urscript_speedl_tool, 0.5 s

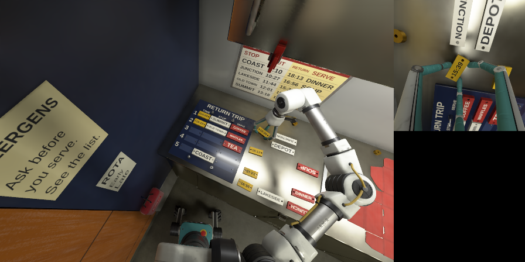R 362 808 395, 0 100 0, -70 0 -71, 46, tips 0 -29 200, 25 15 199, -25 15 200. Base. Camera 820, 0 89 45, 100 1 0

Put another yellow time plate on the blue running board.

speedl(in_tool([0.000, -0.001, -0.033, 0.00, 0.00, 0.00]), a=5)
rq_move(218)
set_thumb([0.000, 0.016, -0.005])
set_index([-0.014, -0.011, -0.004])
set_middle([0.015, -0.011, -0.004])
set_base([0.000, 0.000, 0.000])
